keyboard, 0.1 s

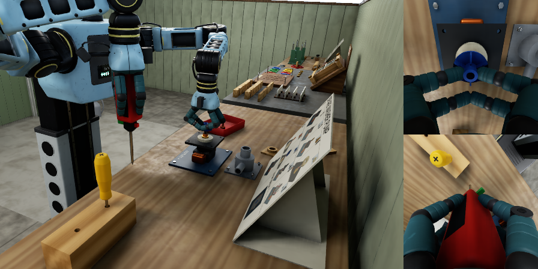R -146 204 614, 1 100 3, -36 -3 93, 17, tips 19 -16 129, 19 17 130, -19 18 130, -19 -17 130. L 21 366 887, -2 100 0, 91 2 -41, 11, tips 19 13 108, 19 -14 108, -19 -6 107, -19 6 107. Base. Camera 1326, 2 39 92, 100 -5 0

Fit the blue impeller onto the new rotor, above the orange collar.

R> x15 L> f2 x11
